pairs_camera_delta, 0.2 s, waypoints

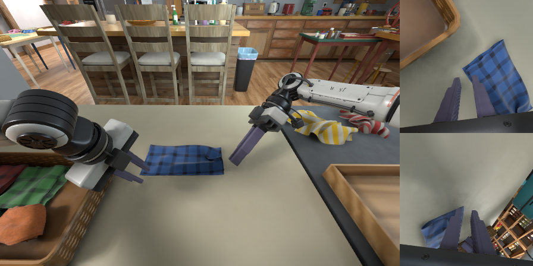R 101 75 456, -61 79 4, -1 5 -100, 18. L -159 108 429, 16 49 86, 42 -82 39, 23. Base. Head 0 40. Camera 1173, 0 -77 -64

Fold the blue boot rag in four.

R: position x=+25 y=-21 z=-19 rotation rx=+9.5 ry=+1.3 rz=-5.8 grip=+7 | L: position x=+3 y=-22 z=-23 rotation rx=-5.1 ry=+3.3 rz=+7.9 grip=+10 | base forward=+0 left=+0 turn_left=+0.0 | head pan=+0.0 tilt=+0.3
